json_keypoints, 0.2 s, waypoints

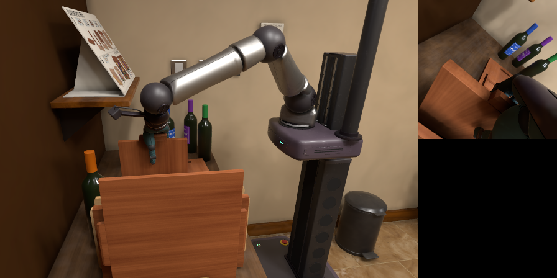R 620 179 276, -1 0 -100, 8 -100 0, 31, tips 15 24 124, 21 70 126, 4 70 125, -12 71 122, -28 72 109. Base. Camera 584 945 631, -17 -92 -37, -99 17 2
{"arm": {"points": [620.3, 178.8, 395.7, 617.4, 204.1, 275.7, 621.6, 153.2, 275.7], "thumb": [15.0, 23.8, 124.3], "index": [20.7, 69.8, 125.8], "middle": [4.2, 70.0, 124.8], "ring": [-12.4, 70.8, 122.1], "little": [-27.9, 71.8, 109.3]}, "base": [0.0, 0.0, 0.000]}

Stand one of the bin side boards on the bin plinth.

{"arm": {"points": [621.0, 179.0, 395.9, 618.7, 199.4, 275.9, 622.1, 158.5, 275.9], "thumb": [14.9, 28.6, 124.3], "index": [20.7, 63.9, 124.8], "middle": [4.2, 66.0, 124.8], "ring": [-12.4, 64.9, 122.1], "little": [-27.9, 66.9, 109.3]}, "base": [0.1, 0.0, 0.000]}
